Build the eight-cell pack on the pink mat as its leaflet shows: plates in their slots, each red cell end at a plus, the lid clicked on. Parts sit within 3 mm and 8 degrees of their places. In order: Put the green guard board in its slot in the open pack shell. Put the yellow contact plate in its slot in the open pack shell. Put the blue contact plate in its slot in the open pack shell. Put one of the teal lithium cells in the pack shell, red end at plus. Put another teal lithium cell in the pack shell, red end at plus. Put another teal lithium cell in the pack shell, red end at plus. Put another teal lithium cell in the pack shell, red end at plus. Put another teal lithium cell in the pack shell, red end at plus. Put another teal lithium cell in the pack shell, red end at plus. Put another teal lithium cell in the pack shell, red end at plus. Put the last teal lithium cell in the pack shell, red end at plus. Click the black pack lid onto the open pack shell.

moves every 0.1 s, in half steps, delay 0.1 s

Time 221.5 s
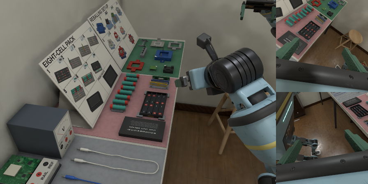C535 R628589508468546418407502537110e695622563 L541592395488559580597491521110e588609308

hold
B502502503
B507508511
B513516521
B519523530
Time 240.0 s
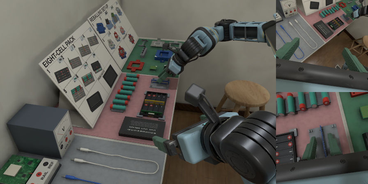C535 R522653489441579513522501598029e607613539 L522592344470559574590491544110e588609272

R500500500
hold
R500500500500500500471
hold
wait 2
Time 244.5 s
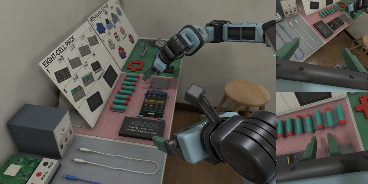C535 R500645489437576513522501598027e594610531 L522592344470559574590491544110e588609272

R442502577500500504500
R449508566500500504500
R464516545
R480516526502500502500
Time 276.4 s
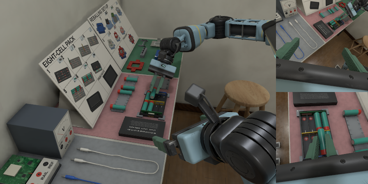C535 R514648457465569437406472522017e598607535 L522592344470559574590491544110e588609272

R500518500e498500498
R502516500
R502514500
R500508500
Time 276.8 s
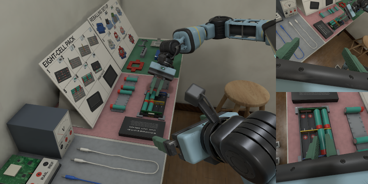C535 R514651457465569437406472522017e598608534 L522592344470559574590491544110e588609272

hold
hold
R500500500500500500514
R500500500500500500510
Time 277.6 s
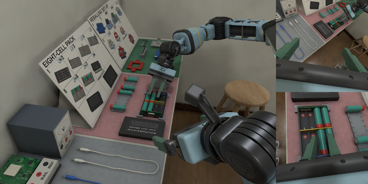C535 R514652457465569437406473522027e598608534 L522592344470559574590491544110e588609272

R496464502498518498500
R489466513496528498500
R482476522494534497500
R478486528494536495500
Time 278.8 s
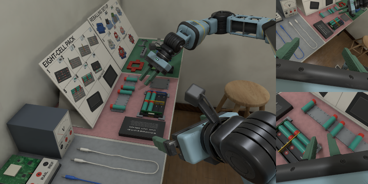C535 R501644474434568469447487584027e600603537 L522592344470559574590491544110e588609272

R475498534494536497500
R477500534494536495500
R477500534496538494500
R475500534496538496500e483498487
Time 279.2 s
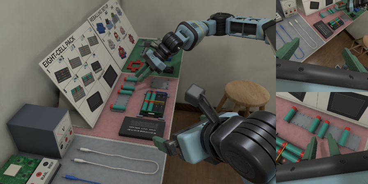C535 R496644482430570485472493596027e597604535 L522592345470559574590491544110e588609272

R475498534494538497500
R477498536494538497500
R479502534496536496500
R477506536496536494500
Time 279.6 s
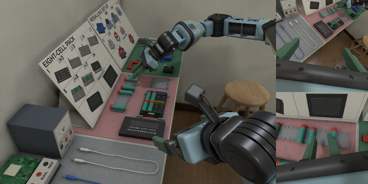C535 R491644489430571499496498600027e593604531 L522592344470560574590491544110e588609272

R477508534496536494500
R482512528496528496500
R490514519498520498500
R495508510
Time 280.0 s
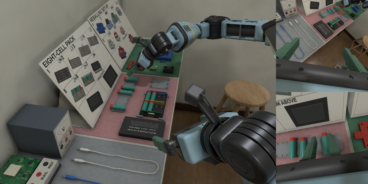C535 R486647496435574514521501598027e589606527 L522592344470560574590491544110e588609272

R498502502
hold
hold
R506504498498500500500
R510506495
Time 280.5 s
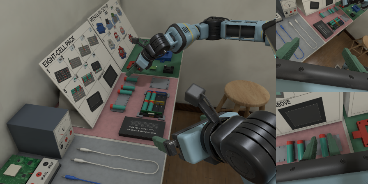C535 R486647496435574514522501597027e589606527 L522592344470559574590491544110e588609272

R508510495
R502514498
R500522500
R500524500e500504498
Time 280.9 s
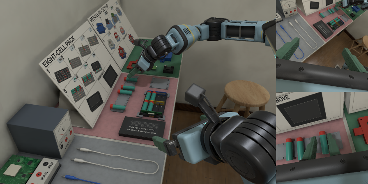C535 R487650495435574514523502597027e589608527 L522592344470559574590491544110e588609272

R500520500
R500512500
hold
R500502500
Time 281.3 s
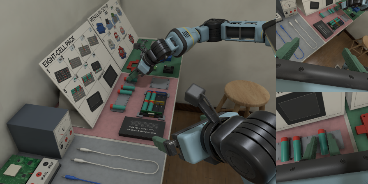C535 R487654495435574514522502597027e589608527 L522592344470559574590491544110e588609272

hold
hold
R500498500500500500473
hold
hold
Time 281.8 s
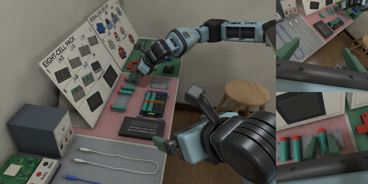C535 R487654495435574514522502597018e589608527 L522592344470559574590491544110e588609272

hold
R500496500
R500478500502492502500
R502462496504482502500
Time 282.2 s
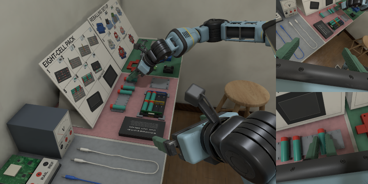C535 R487652495434574513520501598017e590607528 L522592344470559574590491544110e588609272

R509462481504472502500
R515474465504466504500
R519484456506464505500
R522494452506464503500
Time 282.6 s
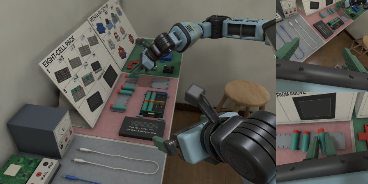C535 R490645488430572500496497600017e593605531 L522592344470559574590491544110e588609272

R522498452506462503500
R524500450504462504500
R524500450504464504500e507494507
R524500450506464503500e504492506
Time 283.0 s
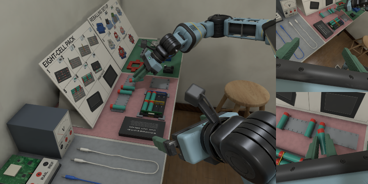C535 R496645478430570483469492595017e595604533 L522592345470559574590491544110e588609272

R524500450506462503500e502492504
R524500450506462503500e502492504
R524500452506462503500
R524498450506462503500
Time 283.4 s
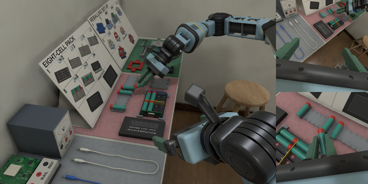C535 R501645467435569467444486582017e596603534 L522592345470559574590491544110e588609272

R526500450504464504500
R526500450504464504500
R524500452506462503500
R524500452506462503500
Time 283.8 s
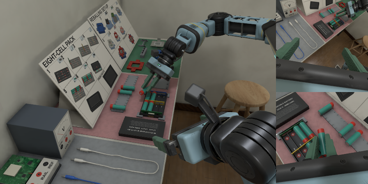C535 R507645456444569453424481562017e594602533 L522592345470559574590491544110e588609272

R526500452506464503500
R526500452506464503500
R526504452506462503500
R524508454504464504500
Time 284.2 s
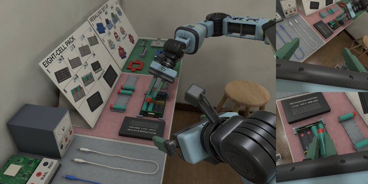C535 R513645444459570442409475534017e591603530 L522592344470559574590491544110e588609272

R519512462504472504500
R514514473504480502500e489502489
R509510487
R502502496500498500500
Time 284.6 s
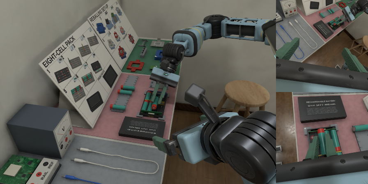C535 R516648439465571438406473522017e589603528 L522592344470559574590491544110e588609272

hold
hold
R502504502
R502508502
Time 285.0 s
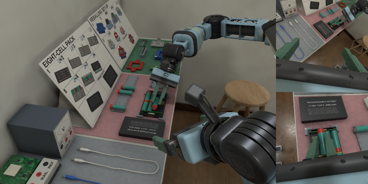C535 R516648439465571438406473522017e589604528 L522592344470559574590491544110e588609272

R502514500
R500518500
R500516500
R500512500
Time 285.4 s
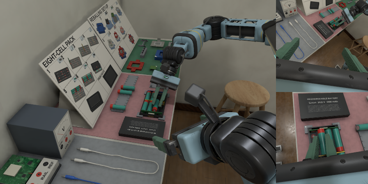C535 R516651439465570438406473522017e589605528 L522592344470559574590491544110e588609272

hold
R500502500
hold
hold
R500500500500500500514
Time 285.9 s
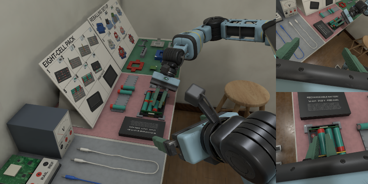C535 R516652439465571438406473522017e589606527 L522592344470559574590491544110e588609272

R500500500500500500510
hold
hold
R498490500500504500500
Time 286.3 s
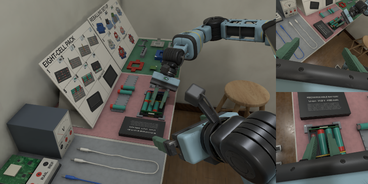C535 R516652439465570438406473522027e589606527 L522592344470559574590491544110e588609272

R498470500498512500500
R493462507496522498500
R485468517494532497500
R478482526494536497500
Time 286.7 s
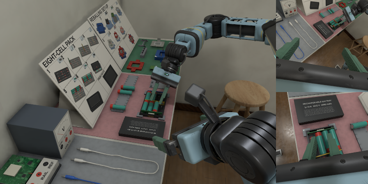C535 R514645441455569444412476541027e590603529 L522592344470559574590491544110e588609272

R472490530494536497500e504490506
R473496532494538497500
R473498534494538497500
R473500532494536495500
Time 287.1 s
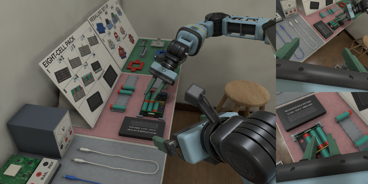C535 R508644448444569453424480562027e591602530 L522592344470559574590491544110e588609272

R471498533494536497500
R471498534494538497500
R473500534494538497500
R473500534494538497500e494500495
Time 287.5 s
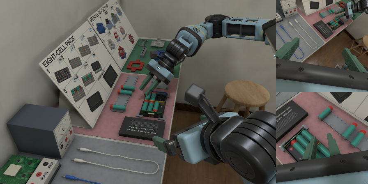C535 R502644455435569467444486582027e591604529 L522592344470559574590491544110e588609272

R473498534494538497500e491498493
R473498534496536496500
R473500534494536497500
R473500534494538497500
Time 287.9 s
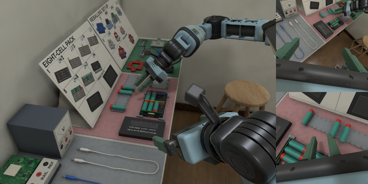C535 R496644463430570483468492595027e588605527 L522592344470559574590491544110e588609272

R475500534494538497500
R475498532494536497500
R475500536496536494500
R475502536496538496500
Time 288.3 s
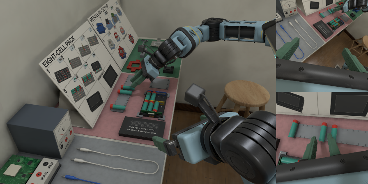C535 R489644471431572501500498600027e585606523 L522592344470560574590491544110e588609272

R473506536494538497500
R478512530494532497500
R484514523498524498500
R489512513500514498500
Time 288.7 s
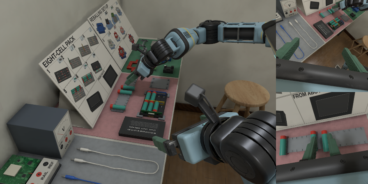C535 R485646477434574513520501598027e582607518 L522592344470560574590491544110e588609272

R496504504e496494496
R500500502
hold
hold
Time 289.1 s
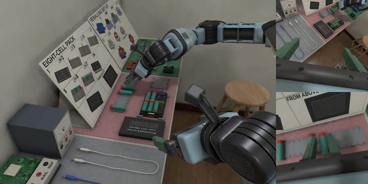C535 R485647478435574514522501597027e581607518 L522592344470559574590491544110e588609272

hold
R500508498
R500514496
R500522498
R500526500
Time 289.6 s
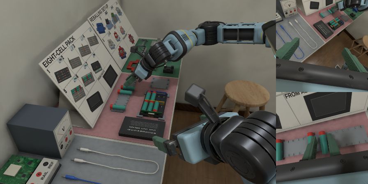C535 R485650477435574514522501597027e581608517 L522592344470559574590491544110e588609272

R500524500
R500516500
R500508500
hold
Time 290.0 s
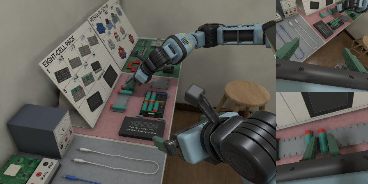C535 R485654477435574514522501597027e581610517 L522592344470559574590491544110e588609272

hold
R500500500498500500473
hold
hold
hold
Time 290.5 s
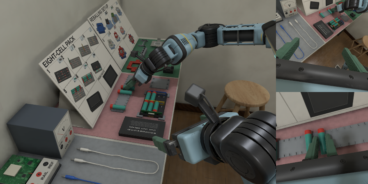C535 R485654477435574514522502597017e581610517 L522592344470559574590491544110e588609272

R500496500
R500478500502492502500
R502460498504482504500
R511462491504472504500
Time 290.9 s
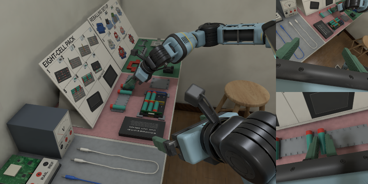C535 R485648477432573509513500599017e582608519 L522592344470559574590491544110e588609272

R519476486506466502500
R525486484506464503500
R527492482504464504500
R529498482506462503500e524490528
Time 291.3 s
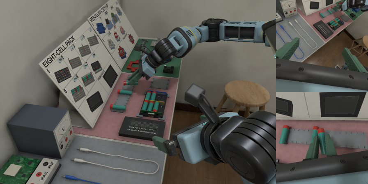C535 R491645473430571493486495599017e588607526 L522592344470559574590491544110e588609272

R528498480506462503500e524486528
R530498479504464504500
R531500481504464504500
R531500481506462503500
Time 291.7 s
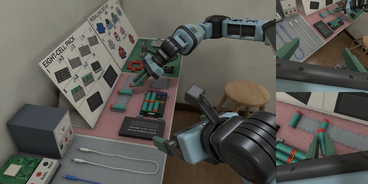C535 R497645469431569479462491592017e593604531 L522592344470559574590491544110e588609272

R531500481506462503500
R530500479506462503500
R531500481506464503500
R531500481506464503500
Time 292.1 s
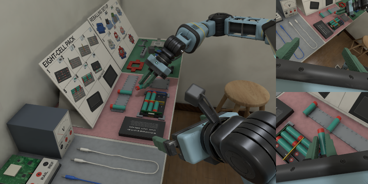C535 R503645465437569464438485577017e597603535 L522592344470559574590491544110e588609272

R531500481504462504500
R533500481506462503500
R533500483506464503500
R533500481506462503500e506492505
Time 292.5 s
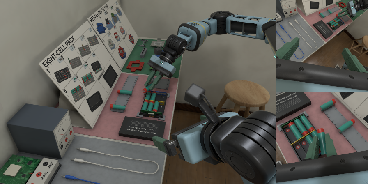C535 R510645461447569450420479556017e599602537 L522592344470559574590491544110e588609272

R531502481506462503500
R531504481506464503500
R531510483506464503500
R525512486504470504500
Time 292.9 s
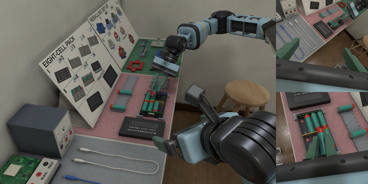C535 R517646457460570441408474531017e600602537 L522592344470559574590491544110e588609272

R517514491502480502500
R510508495
R502502498500498500500
R500500500
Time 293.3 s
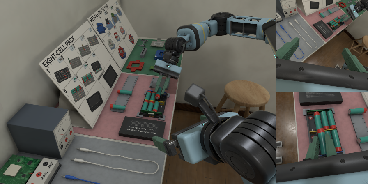C535 R520648456465570438406473522017e600604537 L522592344470559574590491544110e588609272

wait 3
R498504500
R498508500
R500514500
R500516500
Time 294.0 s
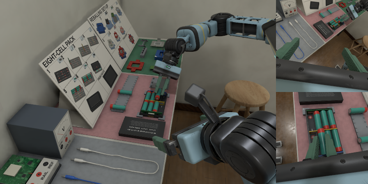C535 R520649456465570438406473522017e600605537 L522592344470559574590491544110e588609272

R500516500
R500512500
R500506500
R500502500
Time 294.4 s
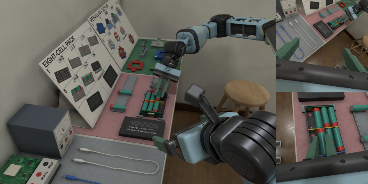C535 R519652456465570438406473522017e600606537 L522592344470559574590491544110e588609272

hold
R500500500500498500500
hold
hold
R500500500500500500515
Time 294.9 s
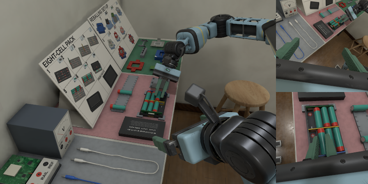C535 R519652456466570438406473522017e600606536 L522592344470559574590491544110e588609272

R500500500500500500510
hold
hold
R500496500500502500500
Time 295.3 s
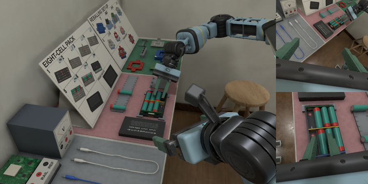C535 R519652456466570438406473522027e600606536 L522592344470559574590491544110e588609272

R500480500500510500500
R496464500498518498500
R486466505496526496500
R477476508494534497500e498480502
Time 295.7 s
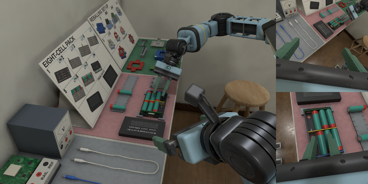C535 R519647456460570440408474531027e600603537 L522592344470559574590491544110e588609272

R471486510494538497500e494482498
R467492511494538497500
R467496511494536497500
R467498513494536497500
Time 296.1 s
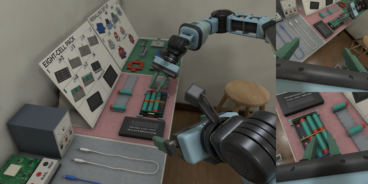C535 R512644458447569450420479556027e598601536 L522592344470559574590491544110e588609272

R467500513494538497500
R465500513494538497500
R465498511494538497500
R467498513494538497500e478504482
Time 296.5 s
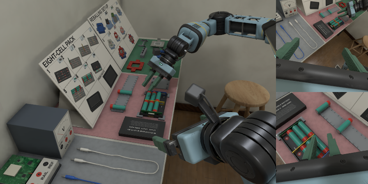C535 R504644461436569465441486579027e595603533 L522592345470559574590491544110e588609272

R469500513494536497500
R467498515494536497500
R467500513494538497500
R467498513494538497500
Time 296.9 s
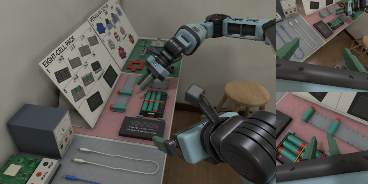C535 R497644464431569478462491592027e590604529 L522592345470560574590491544110e588609272

R469500513494538497500
R469500513496538496500
R469500513496536496500e469496466
R467500513494536497500
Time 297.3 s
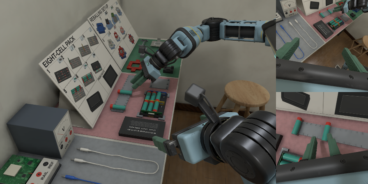C535 R490644466430571495489496599027e584605522 L522592345470560574590491544110e588609272

R467504515494538497500
R471508512494536497500
R477512510496528496500
R485512507498518498500
